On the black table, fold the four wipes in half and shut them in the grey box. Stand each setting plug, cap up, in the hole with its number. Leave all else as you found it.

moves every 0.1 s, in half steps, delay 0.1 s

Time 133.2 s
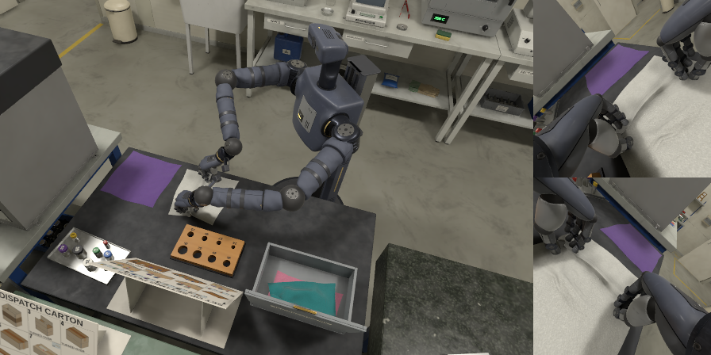C550 R455795489498600495400498505001t515536625i521549625m504555625r487553622l472554609e471720566 L440795451501600505586502449019t515475625i521442626m504440626r487442622l472439609e538744430

Rm500495500r500495500 Lt500492499i500507499m501507499r500506500l500506500
Rm500494500 Lt500493499i500506499m501507499r500506500l500506500
Rt501506499i500498499m500499499 Lt500493500i500505500m500506500r500506499l501506500
Rt501512497i499495498m500498498 Lt500493500i500505499m500506500
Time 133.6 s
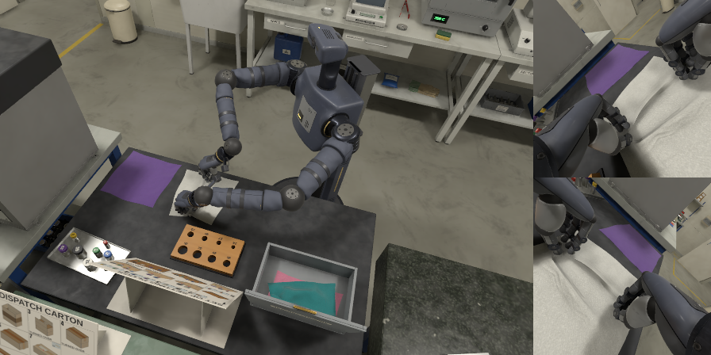C550 R454795490497600495400497505000t515535625i521547625m504550626r487548622l472549609e471720566 L440795451501600505586502449007t515469625i521449626m504447626r487449622l472447610e538744430

Rt501514495i499493497m500498497 Lt500494500m500501499
Rt501512496i499493497 Lt500492499
Rt502510497m500499499 Lt500491499
Rt502509497m500499500
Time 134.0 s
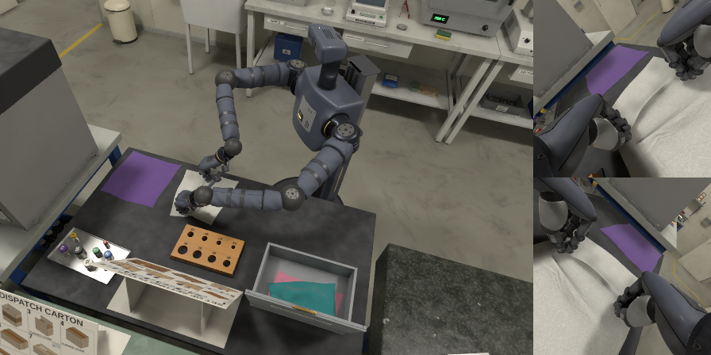C550 R455796490497600495400498505000t514540624i521548625m504548624r487547622l472549609e471720566 L440795451501600505586502449000t515465625i521453625m504447626r487453621l473451610e538744430

Ri499493497 Lt500491499
L498502499t500492498i500503499m500502499
Lt500491497m500503499
Li499504498
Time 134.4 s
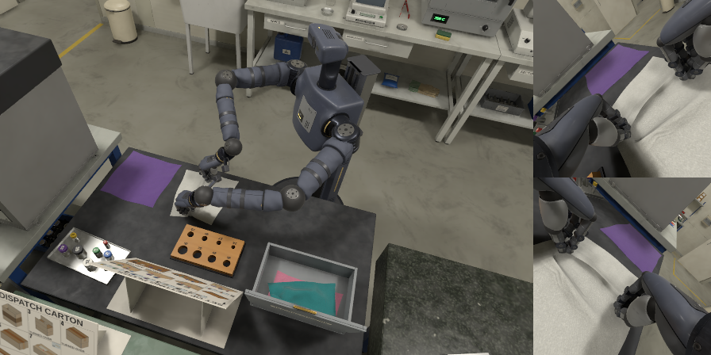C550 R455796490497600495400498505000t514540624i521548625m504548624r487547622l472549609e471720566 L441795451501600505586502449000t515461626i522451625m504448625r487453621l473451610e538744430

hold
hold
R500496500 L500498500t501490497i499506498m500502499
R500492500 L500494500t501488496i499508497
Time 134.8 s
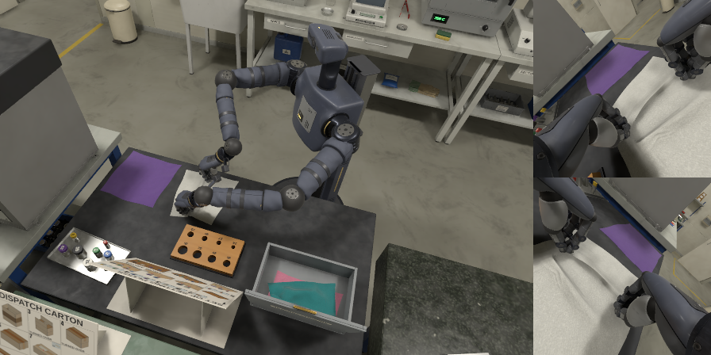C550 R455796490497600495400498505000t514540624i521548625m504548624r487547622l472549609e471720566 L440795451501600505586502449000t515460625i521451625m504450625r487453621l473451610e538744430

R500488500t502508497 L500490500
R500488500 L500488500t502489496
R500488500501500498500t502506498i500497499m500502500r500502500l500503500 L500488500
R500490500t501501500i500504500m500506501r500507500l499506500 L502490501
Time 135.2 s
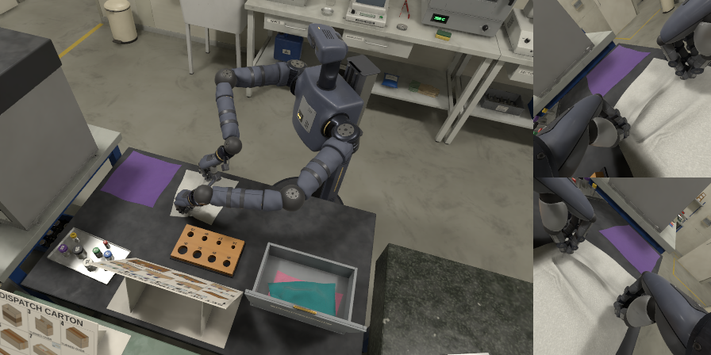C550 R455793490498600495400498505000t514540624i521548625m504548624r487547622l472549609e471719566 L440793451501600505586502449000t514458624i521451625m504451624r487453621l473451610e538743430

R497492501t501494501i500511501m500510501r500512500l500511500 L502492501
R500494500t501496501i500511502m500507501r500509500l500508500 L500492500
R500494500t500492500i500511500m500509500r500509500l500509500 L499492502
R500494500t500497500i500503499m500503500r500504500l500505500 L499492502
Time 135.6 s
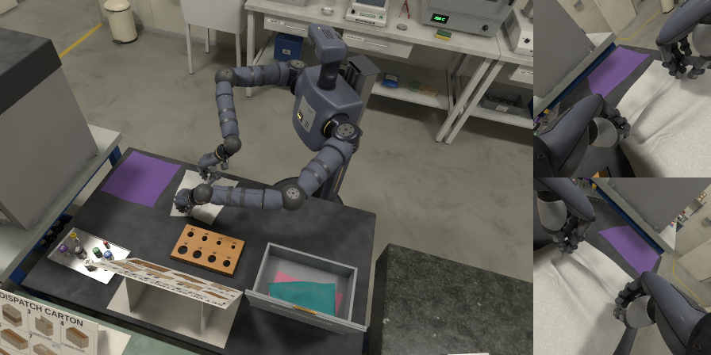C550 R455792490498600495400498505008t515536624i521559627m504558625r487558622l472559609e471718567 L440791451501600505586502449000t514458624i521451625m504451624r487453621l473451610e538742429

R500494500t500492500i500506499m500508500r500508500l500509500 L500494500
R500494500t500496500i500503500m500503500r500504500l500504500 L500494500
R500494500t500492500i500508500m500508500r500507500l500508500 L500494500t502494498i500502499r500496500l500496500
R500496500t500497500i500503500m500503500r500503500l500503500 L500492500t501497499i500500499m500500501
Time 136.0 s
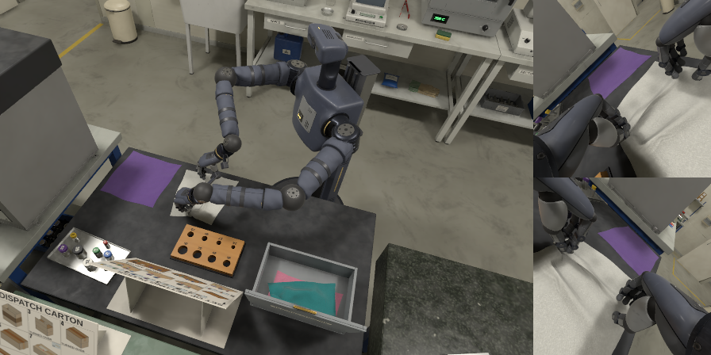C550 R454790489498600495400498505021t515529624i521564625m504565625r487565622l472567609e471717567 L440790451501600505586502449000t514458624i521451625m504451624r487453621l473451610e538742429

R500496500t500493500i500507500m500507500r500507500l501507500 L500494500
R500496500t500497500i500503500m500503500r500503500l501503500 L500494500t501496499m501500500
R499496502t500493500i500507500m500507500r500507500l500507500 L500494500
Rt500497500i500503500m500503500r500503500l500503500 Lm500501499
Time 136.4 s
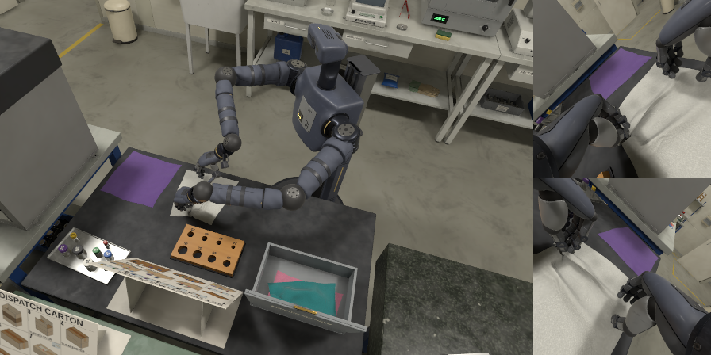C550 R454789489498600495400498505033t515523624i521571625m504571625r487571622l473574609e471717567 L440789451501600505586502449000t514458624i521449625m504450625r487449621l473447610e538741429

R500498500t500493500i500507500m500507500r500507500l500507500 L502496501i500503500
Rt500496500i500503500m500503500r500503500l500503500
R500498500t500493500i500507500m500507500r500507500l500506500 L500498500
Rl500504500 L500498500
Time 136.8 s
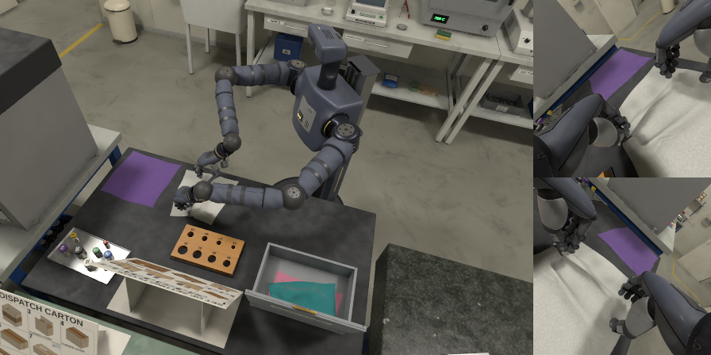C550 R454789489498600495400498505046t515517624i521577625m504577625r487578622l472580609e471716567 L440788451501600505586502449000t514458624i522449626m504450625r487449621l473447610e538741429

Lm501500500
Rm500501500 Li499502499
hold
Rt501497500i500502500m500502500r500502500l500503500 Lm500501500
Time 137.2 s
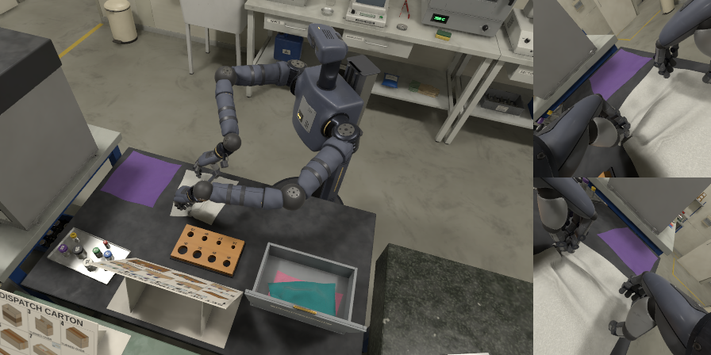C550 R454789490498600495400498505054t514513624i521582625m504582625r487582622l472584609e471716567 L440788451501600505586502449000t514458624i521449626m505450625r487449621l473447610e538741429

hold
Li500503499
Rt500499500
Rt500498500i500502500m500502500r500502500l500501500
hold
hold
L500498500
hold
hold
hold
hold
Li499503499
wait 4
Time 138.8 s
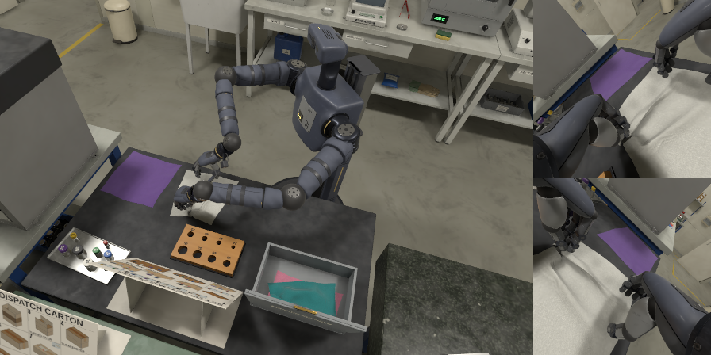C550 R454789490498600495400498505062t515508624i521585625m504585625r487586622l472588609e471716567 L440788451501600505586502449000t514458624i521449626m505450625r487449621l473447610e538741429

hold
Li500502499
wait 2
Li500503499
hold
R502498501
R503498499497502501500 L500500500502498501500t501498499i500501500m500499500r500498500l500499500
Rt500501500i500499500m500499500r500499500l500499500 L500500500503498499500t500502500i500497500m500496500r500495500l500496500
R503500499497504501500 L503500499503496499500t500507500i500493500m500492500r500492500l499492500
R503502499497506501500t500502500 L502500501503494499500t500504500i500496499m500495500r500496500l500495500
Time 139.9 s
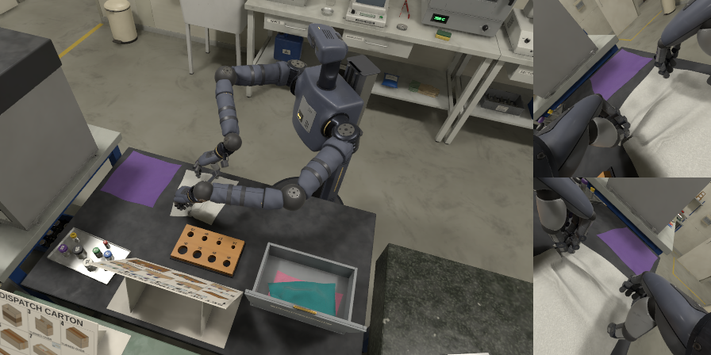C550 R455789489498600494400498506062t515509624i521585625m504585625r487586622l472587609e470716567 L440788451501600506586502449000t515459624i522448626m504449625r487447621l473446609e538741429

R505502499496506502500t500501500m500499500 L502502501503494499500t501508500i499492500m500492500r500493500l500494500
R505502499496506502500t500502500i500499500r500499500l500499500 L502502501503496499500t501504500i499496500m500496500r500496500
R505502499497504501500t500501500m500499500 L501502498504496498500t500508500i500492500m500492500r500492500l500493500
R505502499497504501500t500501500r500498500 L501502498505494499500t500504500i500496500m500496500r500496500l500496500
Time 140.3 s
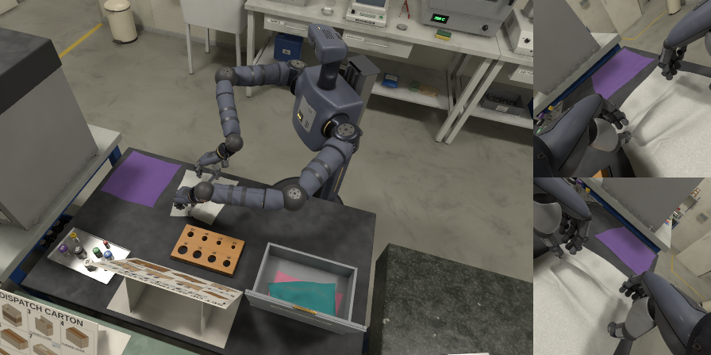C550 R455789489496600492401497511059t515510624i521584625m504584625r487585622l472586609e471717566 L441788451501600509588503453012t515466624i521440625m504440625r487439621l473438610e539741428

R503502499497504501500t500506500i500497500m500498500 L502504501t500507500i500493500m500493500r500493500l500493500
R503504499497504501500t500501500i500499500m500499500l500499500 L502504501502496501500t500504500i500496500m500496500r500496500l500496500
R503504499497504501500t500507500i500496500m500498500 L502504501503496499500t500507500i500493500m500493500r500493500l500493500
R503504499t499500500i500499500m500499500r500499500l500499500 L500506500t500504500i500496500m500497500r500497500l500496500
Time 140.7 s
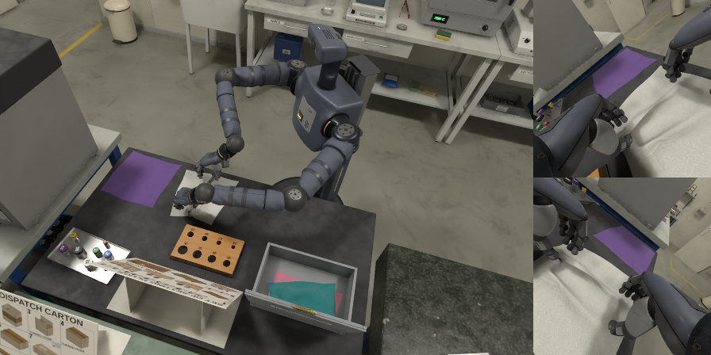C550 R456790489495599490401497514054t515514624i521582625m504583625r487583622l472585609e471717566 L441789451501599511590504456025t515473624i521433625m504433625r487432621l473431610e540742428

R503504499499502502500t500499500m500499500 L500506500501498498500t500507500i500493500m500493500r500493500l500493500
R503506499t500497500m500499500r500499500l500499500 L502506501500498500500t500504500i500496500m500496500r500496500l500496500
R500506500500502500500 L502508501t500506500i500495500m500494500r500494500l500494500
R500506500 L500508500i500497500
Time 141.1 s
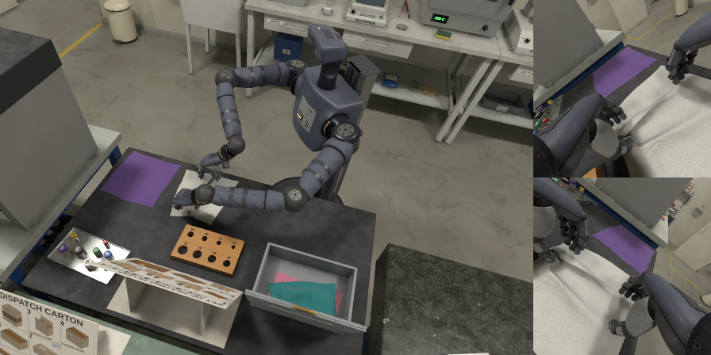C550 R457791488494599489401496515053t515514624i521581625m504582625r487582622l472584609e471718565 L441790451502599512591503458039t515480624i521426625m504426625r487425621l472424610e540743428

R500510500 L500512500
R500514500 L500514500i500499500
R500516500 L500516500
R502518501 L500516500
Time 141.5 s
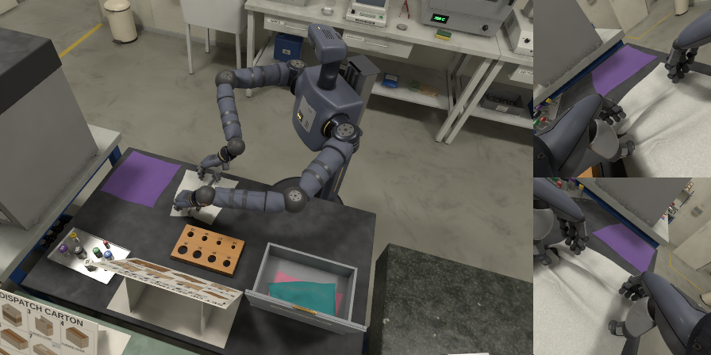C550 R457793488495599489401496516053t515513624i521581625m504581625r487582622l472583609e471720565 L441793451502599512591504458045t515483624i521423625m504423625r487422621l472420610e540744428

R500514500 L500516500
R500510500 L500510500
L500506500
hold
